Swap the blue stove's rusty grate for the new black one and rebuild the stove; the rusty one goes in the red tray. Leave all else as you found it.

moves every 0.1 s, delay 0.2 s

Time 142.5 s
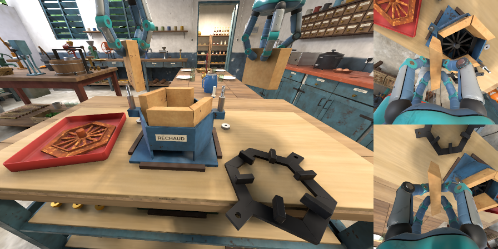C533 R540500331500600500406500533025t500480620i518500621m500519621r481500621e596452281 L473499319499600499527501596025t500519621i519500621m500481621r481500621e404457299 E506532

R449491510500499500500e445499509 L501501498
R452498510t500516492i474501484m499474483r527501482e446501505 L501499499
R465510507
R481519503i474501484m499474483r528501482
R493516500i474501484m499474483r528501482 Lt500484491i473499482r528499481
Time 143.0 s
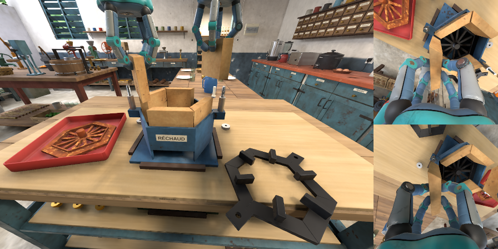C533 R513497337500600500405500532025t500480620i518500621m500519621r481500621e568450287 L474503319500600500530500595025t500519621i519500621m500481621r481500621e405461299 E506532

R498506499i474501483m499474483r528501482
R499500499i474501483m499474483r528501482
R499499499i474501483m499474483r528501482
Ri474501483m499474483r528501482
Ri474501483m499474483r528501482
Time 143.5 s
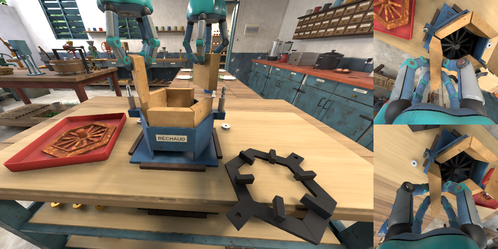C533 R510504338500600500405500532025t500480621i518500621m500519621r481500621e563454288 L474503319500600500530500595025t500519621i519500621m500481621r481500621e405461299 E506532

Ri474501483m499474483r528501482 Li473499482r528499481
Ri474501484m499474483r528501482 Li473499482r528499481
Ri474501484m499474483r528501482 Li473499482r528499481
Ri474501484m499474483r528501482 Li473499482r528499481
Ri474502484m499474483r528501482 Li473499482r528499481
R500497498i474502484m499474483r528502482 Li473499482r528499481
Ri474502484m499474483r528502482 Li473499482r528499481
Ri474502483m499474483r528502482 Li473499482r528499481
Ri474502483m499474483r528502482 Li473499482m499528481r528499481
Ri474502483m499474483r528502482 Li473499482m499528481r528499481
R500503499i474502484m499474483r528502482 L500499498i473499482m499528481r528499481
R500512499500501500500i474502484m499474483r528502482 L499502497i473498482m499528481r528498481
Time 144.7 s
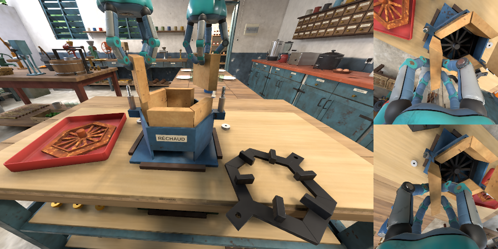C533 R510504338500600500405500533025t500480621i518500621m500519621r481500621e563454288 L474503319500600500530500595025t500519621i519500621m500481621r481500621e405461299 E506532

R499519498i474502483m499474483r528502482 L498507497500499500500i473498482m499528481r528498481
R499520498i474502483m499474483r528502482 L499511498i473498482m499528481r528498481
R498515498i474502483m499474483r528502482 L500514498i473498482m499528481r528498481
R496509496i474502483m499474483r528502482 L501516498i473498482m499528481r528498481
R495507496t500515492i474502483m499474483r528502482 L502514499i473498482m499528481r528498481
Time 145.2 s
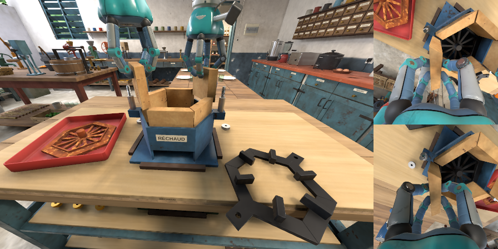C533 R510513338500600500406500533025t500480621i518500621m500519621r481500621e563459288 L473508319500600500529500596025t500519621i519500621m500481621r481500621e404463299 E506532

R497509497i474502483m499474483r528502482 L504510501t500484492i473498482m499528482r528498481
R500513499i474502483m499474483r528502482 L504507501i473498482m499528481r528498481
R502516500i474502483m499474483r528502482 L503509500i473498482m499528481r528498481
R502517500i474502484m499474483r528502482e501508500 L500513498i473498482m499528481r528498481
R501516499i474502484m499474483r528502482e502507499 L498516498i473498482m499528481r528498481
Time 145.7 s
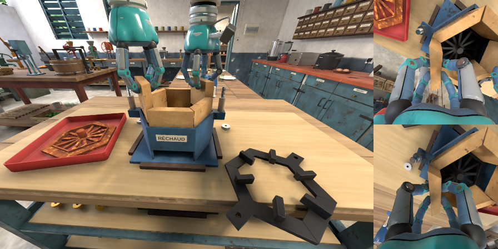C533 R508520337500600500406500533025t500480621i518500621m500519621r481500621e562463289 L475515319500600500529500596025t500519621i519500621m500481621r481500621e405467300 E506532

R500513498i474502484m499474483r528502482e500508500 L498517498i473498482m499528481r528498481
R500510498i474502484m499474483r528502482e500507500 L499516498i473498482m499528481r528498481
R500506499i474502484m499474483r528502482e500504500 L499514497i473498482m499528481r528498481e499507499
Ri474502483m499474483r528502482 L499509498i473498482m499528481r528498481e501502500
Ri475502484m499474483r528502482 L500506498i473498482m499528481r528498481
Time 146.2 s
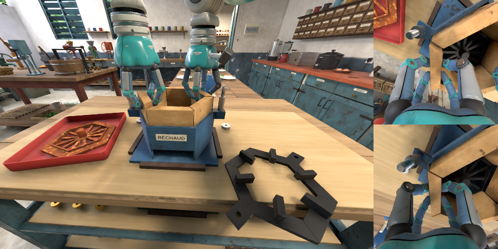C533 R509527337500600500406500533025t500480621i518500621m500519621r481500621e562467289 L474525319500600500529500596025t500519621i519500621m500481621r481500621e405471300 E506532

Ri475502484m499474483r528502482 Li473498482m499528481r528498481
Ri475502484m499474483r528502482 Li473498482m499528481r528498481
Ri475502484m499474483r528502482 Li473498482m499528481r528498481
Ri475502484m498474483r528502482 Li473498482m499528481r528498481
R500500499t500508496i486501493m499486493r515501492 L500500498t500492496i485499492m499515492r515499492
Rt500500499i499500500m500499500r501500500 Lt500499500i499500500m500501500r501500500
Rt500498500i501500500m500501500r499500500 Lt500501500i501500500m500499500r499500500
Rt500498500i503500500m500503500r497500500 Lt500503500i503500500m500497500r497500500
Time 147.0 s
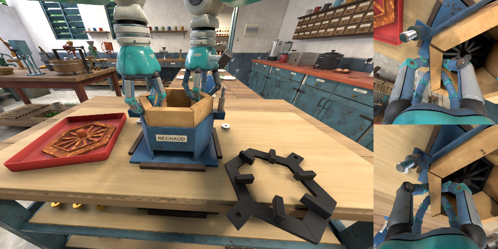C532 R509528337500600500406500533026t500480621i518500621m500519621r480500621e562467289 L475528319500600500529500596025t500520621i519500621m500481621r481500621e405473300 E506532

Rt500497500i503500500m500504500r497500500 Lt500503500i503500500m500496500r496500500
Rm500503500 Lt500504500i504500500m500496500r496500500
Ri502500500r498500500 Lm500496500
Li502500500m500498500
Ri503500500m500502500r498500500 Lt500502500i502500500m500498500r498500500
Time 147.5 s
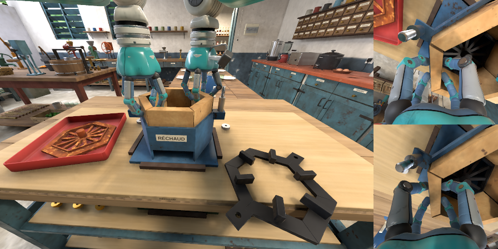C533 R509529337500600500406500533034t500476621i522500621m500523621r477500621e562468289 L475528319500600500529500596035t500524622i523500621m500476621r476500621e405473300 E506532

Rt500498501i505500501m500504501r497500501 Lt500503501i503500501m500498501r497500501
R500491499t500495502i507500502m500506502r494500502 L500493500t500505501i506500501m500495501r494500501
R500480499t500494502i507500502m500506502 L499485500
R502468497500498500500i505500501r495500501 L500474499t500503501i504500501m500496501r496500501
R505458494500494500500 L502466498500498500500
R515461487500489500500m500502500 L511467494500493500500i502500501
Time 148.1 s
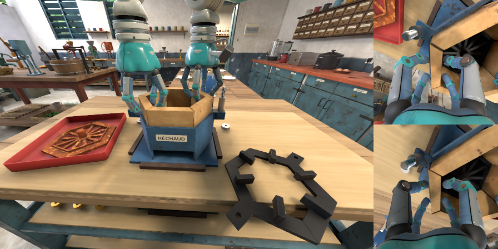C533 R509525337500600500406500533043t500472622i528500623m500528622r472500623e563466289 L475525319500600500529500596044t500529623i528500622m500472622r471500622e405472300 E506532

R528473477500485500500e543482496 L524476487500487500500t500501500
R537487470500482500500e552486493 L535485482500484500500
R540496467500481500500e553494490 L539492480500483501500
R540503466500481500500 L538498479501483500500
R539508466500480500500 L537502479501483500500
